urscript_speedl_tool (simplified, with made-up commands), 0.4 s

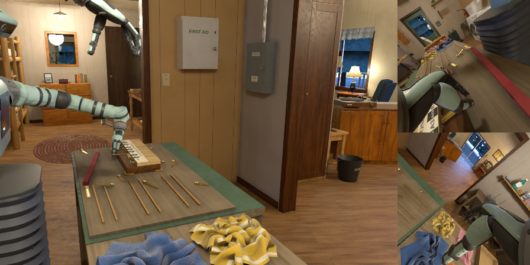R -194 -14 751, 0 100 0, 92 0 40, 81, tips 13 -10 103, 18 89 104, 3 90 105. L -405 446 1465, -23 97 -9, -37 0 93, 2, tips 13 -28 105, 13 -49 106, 6 -37 56. Base. Camera 506, 0 23 97, 100 -1 0

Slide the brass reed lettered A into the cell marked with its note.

right: speedl(in_tool([0.000, -0.001, 0.000, 0.00, 0.00, 0.00]), a=5)
right: rq_move(0)
right: set_thumb([0.000, 0.000, 0.000])
right: set_index([0.000, 0.000, 0.000])
right: set_middle([0.000, 0.000, 0.000])
left: speedl(in_tool([-0.017, 0.001, -0.006, 0.00, 0.00, 0.00]), a=5)
left: rq_move(255)
left: set_thumb([0.000, 0.000, 0.000])
left: set_index([0.000, 0.000, 0.000])
left: set_middle([0.000, 0.000, 0.000])
set_base([0.000, 0.000, 0.000])
